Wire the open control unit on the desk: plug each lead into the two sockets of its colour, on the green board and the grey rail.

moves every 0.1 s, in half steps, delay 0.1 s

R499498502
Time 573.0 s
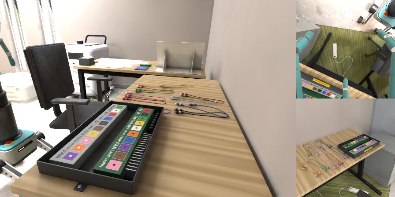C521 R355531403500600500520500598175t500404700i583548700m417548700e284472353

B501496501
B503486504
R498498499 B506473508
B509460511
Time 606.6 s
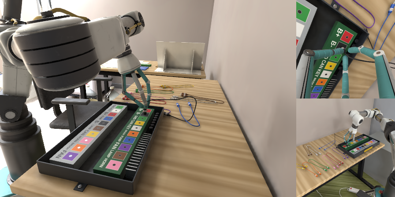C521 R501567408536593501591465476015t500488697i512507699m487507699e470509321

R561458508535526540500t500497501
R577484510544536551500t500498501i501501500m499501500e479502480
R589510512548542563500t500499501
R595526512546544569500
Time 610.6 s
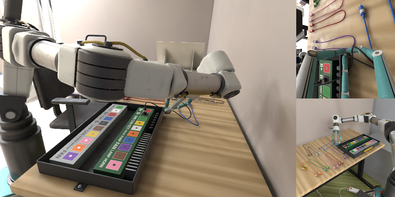C521 R525576423458573554545568442008t500492698i511505699m489505699e482520335

R463448515501462509500t500503499m508497497
R449462518504450514500i492497498
R439480523507440517500
R434496526512436521500e535510565
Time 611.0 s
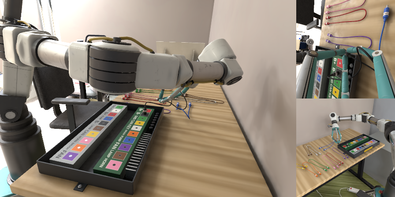C521 R517567425442569543553572456007t500493698i510504699m489505699e486518341

R438508525515442524500
R448514522515450524500
R463518515512466519500
R475518510508478513500i493498498
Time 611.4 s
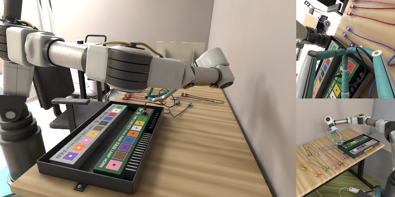C521 R505567428421557525554582482007t500493698i510504699m489505699e492521353

R487520506t500502500
R494524504m507498498
R501528503
R503528503t500501499i494498498
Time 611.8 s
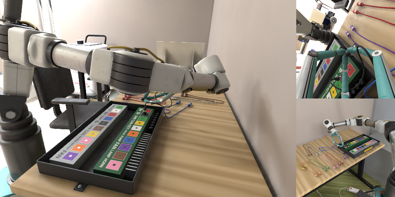C521 R502570428418553521551585487007t500493698i510504699m489505699e493524357

R501524503t500499500i496499499m505499499
R501522503t500496501i499501500m502501500
R501518503t500494501i501502500m500502500
R501514503t500495501i501502500
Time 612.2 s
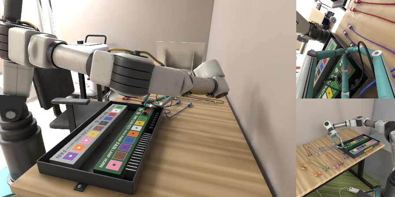C521 R502574428418553521551585487010t500490699i511504700m488505700e493526358

R501510503i500503500
Rt500503500i499501500m504499500
Rt500501500m505498500
Rm505497500
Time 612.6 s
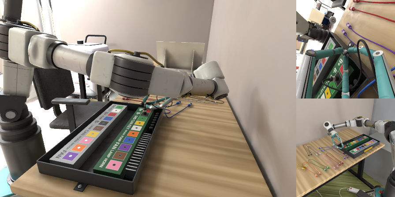C521 R502575428418553521551585487013t500487700i512507700m489506700e493527358

Rt500505499i494496498m505497498
Rt500507498i492495497m506496497
Rt500506498i493496498m506497497
hold
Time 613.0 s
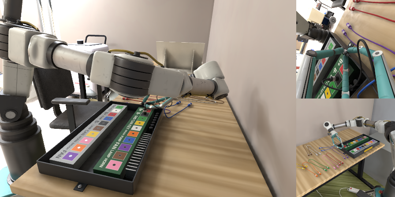C521 R502575428418553521551585487011t500488700i511506700m490505700e493527358

hold
Ri494497498m505497498
R501504503t500502500i497498499m502499499
Rt500499500i500500499m499501499
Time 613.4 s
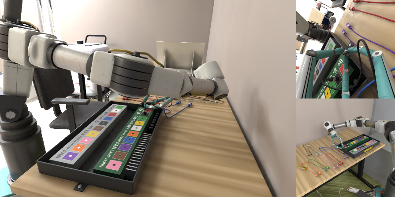C521 R502575428418553521551585487011t500488699i511506700m490505700e493527358

Rt500499500i501500500m498501500
Rt500505498i494497498m506497498
Ri493496498m508496498
hold
Rt500505499
hold
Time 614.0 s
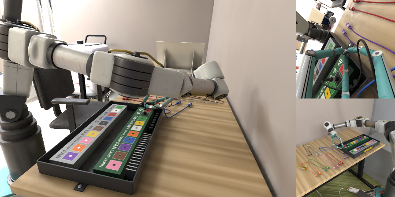C521 R502575428418553521551585487011t500488699i511506700m490505699e493527358

hold
R501494503t500509497i489494496m511494496
R500482500498500499500t500513495i484491493m516491493
R493462495491502495500i483491493m517491493
R484442486482506492500t500512496
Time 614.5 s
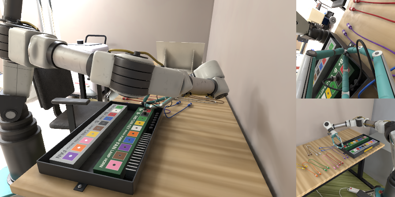C521 R502574428418553521551585487009t500489699i510506699m491505699e493526358

R466424471464514481500e478436431
R449418459446522473500
R434424447432532464500
R424442439424540457500t500513496i481489492m519489492
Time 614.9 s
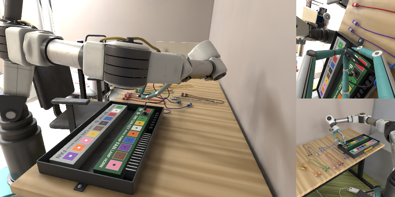C521 R497562423425565515558574467008t500490698i510506699m491505699e490517349

R419464434424548450500t500515495i479488491m521488491
R416480432425552446500t500516493i477487489m523487489
R414492432431556442500
R415498434436558440500t500516494e456468449
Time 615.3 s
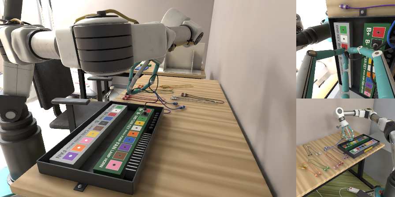C521 R484555410450587496558530425008t500491698i510505699m491505699e482507335

R415506434444558436500
R418514438451558434500
R430528446459550441500
R445540457470540452500
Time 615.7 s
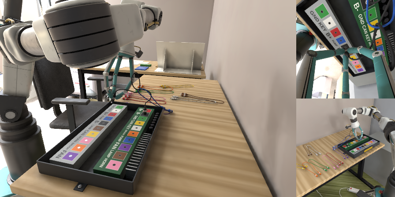C521 R471556396483595475529480406008t500491698i510505699m491505699e477502328

R465550473481526468500e495504496
R479552486490516482500t500513495i480489491m519488491e494504492
R491544495t500510496i484491493m516490493
R497532501t500510497
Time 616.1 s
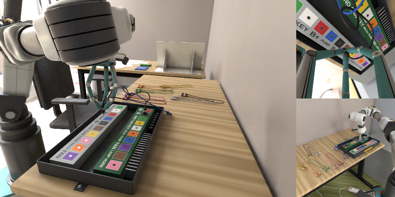C521 R464563389500593463503463407008t500491698i510505699m491505699e477501329

R499518502
hold
hold
hold
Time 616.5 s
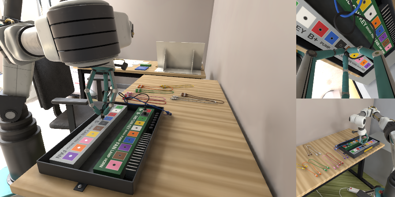C521 R464567388500593462502462407008t500490698i510505699m491505699e477502329

hold
R499510508496498492500
R498518512495494485500
R498522512495494485500
R498520506
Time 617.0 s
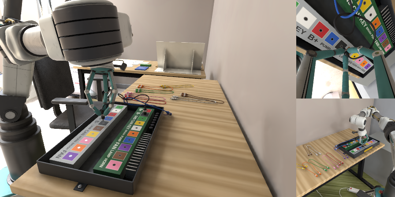C521 R464568389505592461502461408008t500490698i510505699m491505699e480502332

R498516499
hold
R502506501
R507506505t500513495i481490492m519489492
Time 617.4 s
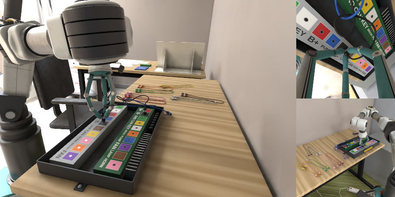C521 R464571389509591460501460409008t500490698i510505699m491505699e481502334

R506506506t500515495i479488491m521488491
R503506510t500516494i477487489m523487489
R497506508
R494508504
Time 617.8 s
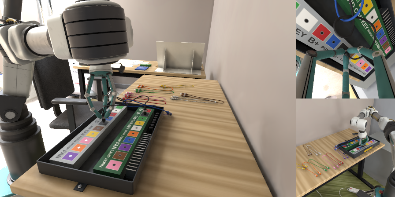C521 R464571389508591460502459409007t500491698i510506699m491506699e481502334

R496508499
R501508496
R504506499
R505508504
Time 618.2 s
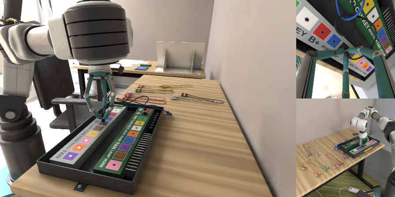C521 R463571389509591460501459409007t500491698i510506699m492506699e481502334

hold
R502508505
hold
hold
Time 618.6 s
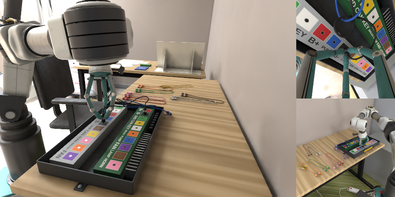C521 R464572389508591460501459409007t500492698i510506699m492506699e481503334

hold
R499508504
R499510502
hold
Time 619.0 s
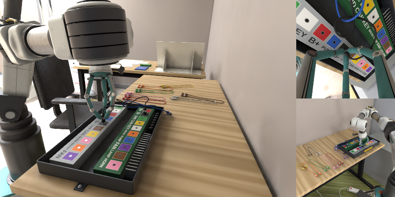C521 R464572389508591460501459409007t500492698i510506699m492506699e482503335

R504510501
R506512502
R503514503
R501518504
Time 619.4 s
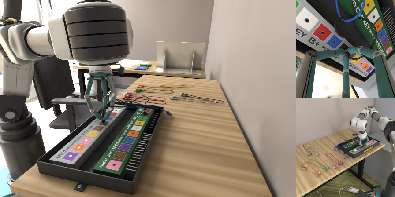C521 R464572389509591460501459409007t500492698i510506699m492506699e481503334

hold
hold
hold
R503512503
R503516503
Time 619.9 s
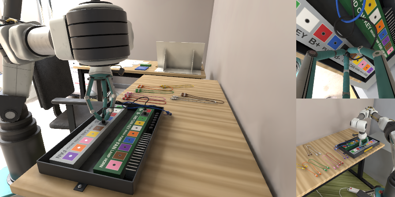C521 R464573390509591460501459409007t500493697i511506699m492507699e482503335

hold
R502512501i477487490m522484490
R502504501t500506498i483490493m515488493
R501498503t500496501i495497498m503495498
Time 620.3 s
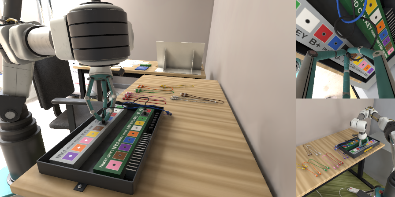C521 R464574390509591459501459409007t500494697i511506699m492508699e482503335

R501496503t500489503i503502500m494500500
R501494503t500489502i504503500m493501500
R501488503t500492502i504503500m494501500
R501480503t500498500m497501500
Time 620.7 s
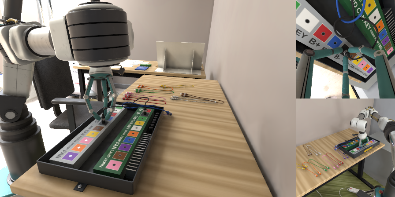C521 R464573390508591460501460409020t500483699i514508699m486508699e482503335

R504464506m500501500
R511446512502502501500t500501500m501500500e487474489
R524432523507508498500e483462488
R539430535512512496500e482460485
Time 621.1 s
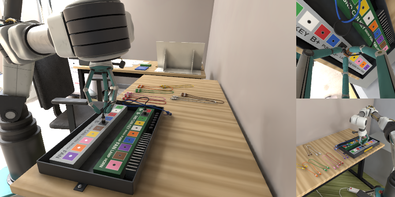C521 R465565391508592461501461408023t500483699i516509699m485509699e481501335

R559444550519518494500i499500500e484470490
R577462565523524493500e491484490
R591484578527528495500e499498497
R599500586530532493500e504504501
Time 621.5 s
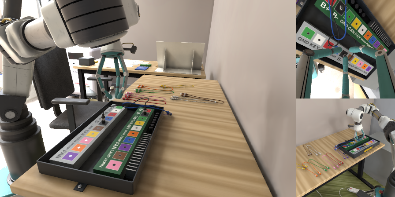C521 R476555401507596471488472405022t500483700i515509699m485509699e480494335

R603508587532532494500e505508504
R603510587534532495500e505510504
R602512584533532497500e505508504
R596516582530532498500
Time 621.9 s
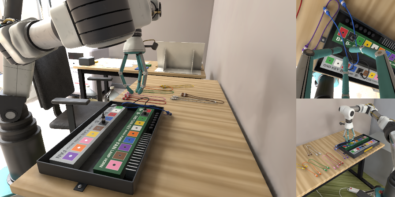C521 R494556417505599489468492406022t500483700i515509699m485509699e483495338

R584518574528528499500
R570520560523522500500
R551518543517516500500
R532514528511510500500
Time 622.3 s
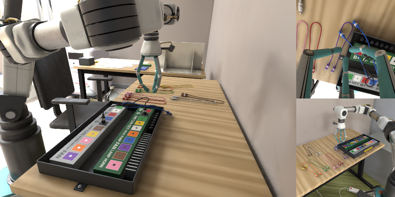C521 R509559430505600504453506412022t500483700i515509699m485509699e486496342

R516510516
hold
hold
hold
hold
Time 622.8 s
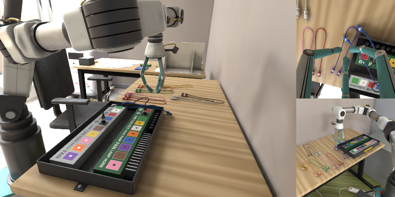C521 R512560433505600508450509414022t500483700i515509699m485509699e487497344

hold
R503510503
R508522503502496501500
R514542503502492501500
R520560505503488499500
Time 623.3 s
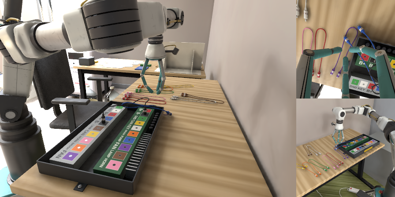C521 R512562433505600508451510413022t500483700i515509699m485509699e487498343

R521572505503488499500
R520576505503488499500
R516568503503490499500
R509556503
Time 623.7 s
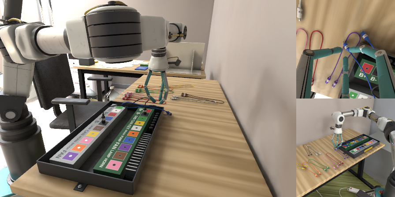C521 R516575434505599510458511410022t500483700i515509699m485509699e487503343

R505540504
R501526503t500503500i498499500m502499500
Rt500505500i496497500m503498500
Rt500505500m503498500
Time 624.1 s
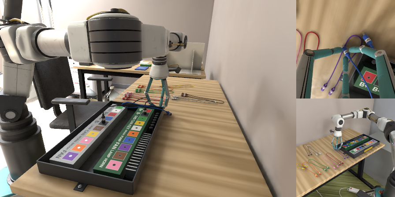C521 R516581434505599511459512409019t500485700i514508699m486508699e487506343

Rt500503500i497498500m503498500
Rt500502499i497498499m502499499
Rt500505498i493496497m506497498
hold
